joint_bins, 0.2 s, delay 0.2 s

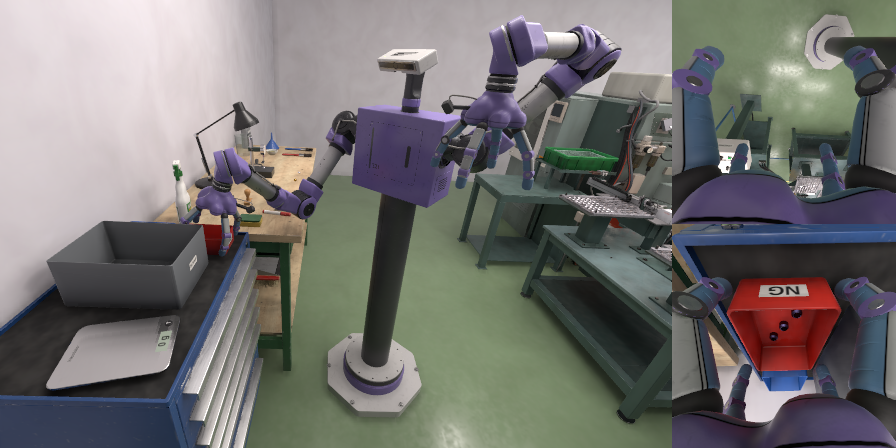R joints 33 7 98 62 -160 68, 652 -362 50, 23 -24 -94, 97 -6 25, 178, tips 0 -100 179, 98 0 179, 0 98 179, -98 0 179. L joints 24 145 123 -64 105 -105, 329 363 386, 0 0 -100, 0 -100 0, 195, tips 0 110 179, 110 0 179, 0 -110 179, -110 0 179. Camera 1136 573 610, -70 -55 -46, -64 77 5

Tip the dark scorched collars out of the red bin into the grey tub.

128 129 126 130 127 130 204 128 130 128 126 128 128 128 126 128 130 128 128 128 128 128 128 128 128 255 128 128 128 128 128 128 128 128 128 128 128 128
